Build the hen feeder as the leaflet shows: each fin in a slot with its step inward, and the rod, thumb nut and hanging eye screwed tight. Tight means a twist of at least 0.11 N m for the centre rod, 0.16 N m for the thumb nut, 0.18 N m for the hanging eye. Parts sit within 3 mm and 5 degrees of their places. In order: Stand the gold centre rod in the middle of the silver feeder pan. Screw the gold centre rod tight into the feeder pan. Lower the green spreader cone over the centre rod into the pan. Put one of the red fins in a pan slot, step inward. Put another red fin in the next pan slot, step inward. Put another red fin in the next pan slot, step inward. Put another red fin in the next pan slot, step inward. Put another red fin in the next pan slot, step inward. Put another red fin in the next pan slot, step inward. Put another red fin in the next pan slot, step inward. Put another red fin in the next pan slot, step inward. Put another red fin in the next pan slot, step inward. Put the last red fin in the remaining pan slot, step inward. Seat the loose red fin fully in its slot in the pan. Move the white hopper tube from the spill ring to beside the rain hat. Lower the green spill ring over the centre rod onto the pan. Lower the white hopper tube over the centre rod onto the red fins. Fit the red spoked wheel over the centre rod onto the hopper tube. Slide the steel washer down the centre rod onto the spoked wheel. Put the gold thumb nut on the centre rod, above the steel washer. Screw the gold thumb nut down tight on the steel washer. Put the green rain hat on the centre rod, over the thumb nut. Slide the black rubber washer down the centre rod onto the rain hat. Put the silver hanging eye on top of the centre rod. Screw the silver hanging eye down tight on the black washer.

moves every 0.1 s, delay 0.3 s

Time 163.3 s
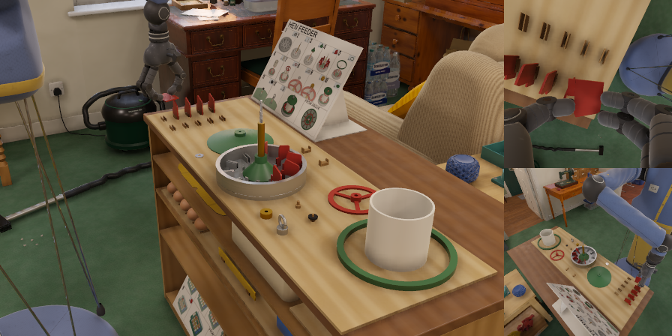C528 R431658672500600501432501427032t500471659i515526660m485525660e490524596

R526498443499476500500e519484448
R525497443499476499500e517485447
R525497443499475499500e516487443
R526498443499475499500e514487441
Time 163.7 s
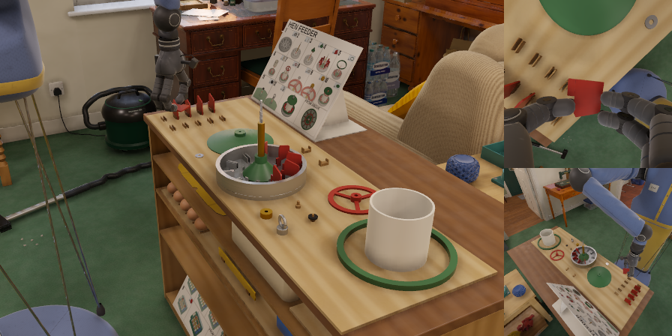C528 R442658647501600501463501407032t500471659i515526660m485525660e500517575

R526498443499475500500e511487439
R526497444499476500500e509488435
R525498443499476500500e506491432
R525497443500475499500e502491431
